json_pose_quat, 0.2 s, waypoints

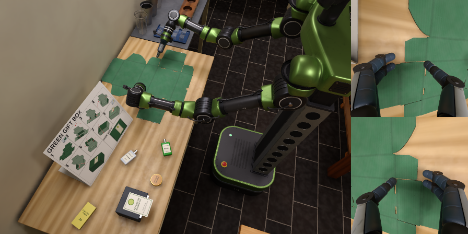R 780 -197 923, 29 28 -92, 10 -96 -26, 55, tips 0 -36 146, 12 36 146, -12 36 146. L 778 179 923, 25 -27 -93, -5 -96 27, 59, tips 0 39 145, 12 -38 146, -12 -38 146. Base. Camera 354 932 2089, 13 -51 -85, -95 -30 3
{"right": {"position": [0.780, -0.197, 0.923], "rotation": [0.137, -0.978, -0.032, -0.151], "gripper": 0.055, "thumb": [0.000, -0.036, 0.146], "index": [0.012, 0.036, 0.146], "middle": [-0.012, 0.036, 0.146]}, "left": {"position": [0.778, 0.179, 0.923], "rotation": [0.137, 0.982, -0.008, 0.128], "gripper": 0.059, "thumb": [0.000, 0.039, 0.145], "index": [0.012, -0.038, 0.146], "middle": [-0.012, -0.038, 0.146]}, "base": [0.000, 0.000, 0.000]}

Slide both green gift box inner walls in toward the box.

{"right": {"position": [0.780, -0.197, 0.922], "rotation": [0.135, -0.978, -0.039, -0.152], "thumb": [0.000, -0.036, 0.145]}, "left": {"position": [0.777, 0.179, 0.922], "rotation": [0.137, 0.982, -0.008, 0.127], "gripper": 0.060, "thumb": [0.000, 0.040, 0.145]}, "base": [0.000, 0.000, -0.001]}
